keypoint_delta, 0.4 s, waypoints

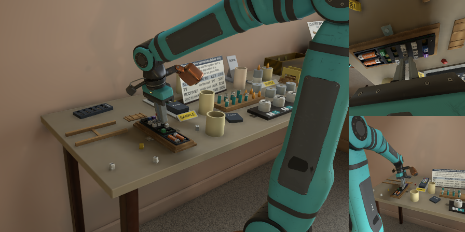R -28 421 967, 17 98 13, -62 0 79, 10. Camera 470, 1 39 92, 100 -3 0

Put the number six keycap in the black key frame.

R500506500498499504503499496
